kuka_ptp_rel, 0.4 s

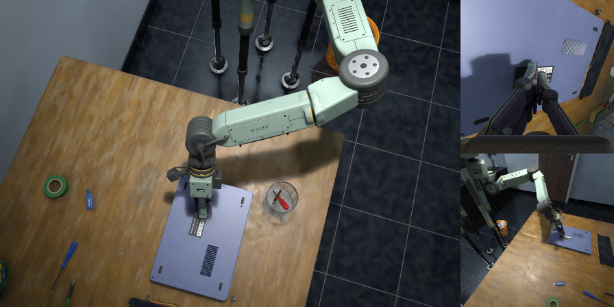R joints 16 105 103 95 113 71 3, 602 -547 60, 50 -30 -81, 69 -43 58, 0. Torso joints 585. Camera 737 -540 1067, -23 12 -97, 47 88 0

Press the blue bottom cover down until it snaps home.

PTP_REL {A1 0.69, A2 -1.51, A3 0.75, A4 -2.83, A5 -0.54, A6 -1.05, A7 2.01}
